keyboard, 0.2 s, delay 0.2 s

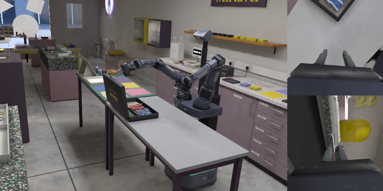R -219 555 2359, -85 35 -41, -31 -94 -15, 22. L 319 762 2197, -32 94 8, 50 10 86, 52. Base. Camera 1774, 1 30 95, 100 -4 0

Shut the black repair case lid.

R> a9 f5 s5
